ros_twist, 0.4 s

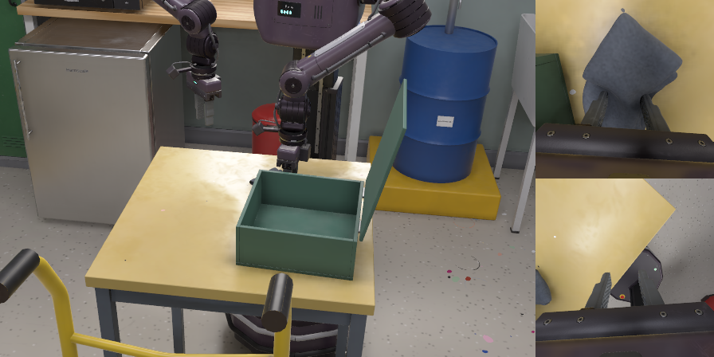R 290 -223 111, 0 1 -100, -65 -76 -1, 39. L 409 50 20, 0 -1 -100, -100 1 0, 48. Base. Camera 1818 367 862, -84 -22 -50, -27 96 3

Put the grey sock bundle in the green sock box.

right_twist: {linear: {x: 0.000, y: 0.000, z: 0.000}, angular: {x: 0.00, y: 0.00, z: 0.00}}
right_gripper: {position: 0.039}
left_twist: {linear: {x: -0.006, y: 0.001, z: 0.000}, angular: {x: 0.01, y: 0.00, z: 0.00}}
left_gripper: {position: 0.034}
cmd_vel: {linear: {x: 0.000, y: 0.000}, angular: {z: 0.000}}
